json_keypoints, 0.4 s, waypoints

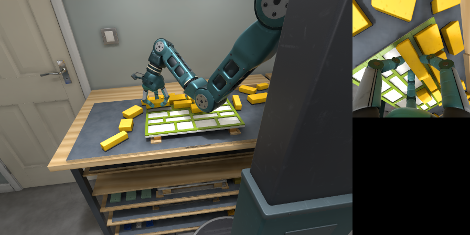R 432 296 977, 20 -5 -98, 47 -87 14, 37, tips 0 -25 152, 26 15 153, -21 12 152. Base. Camera -350 282 1404, 83 -7 -55, -12 -99 -5
{"arm": {"points": [407.4, 301.5, 1093.9, 418.5, 320.7, 972.6, 445.4, 271.3, 980.5], "thumb": [0.0, -25.3, 151.5], "index": [26.0, 15.0, 152.8], "middle": [-21.5, 12.4, 152.1]}, "base": [0.0, 0.0, 0.000]}

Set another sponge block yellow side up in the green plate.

{"arm": {"points": [404.7, 293.1, 1083.3, 422.5, 306.4, 963.5, 441.9, 269.7, 969.7], "thumb": [0.0, -22.5, 150.5], "index": [17.8, 10.9, 150.4], "middle": [-16.0, 8.7, 149.9]}}
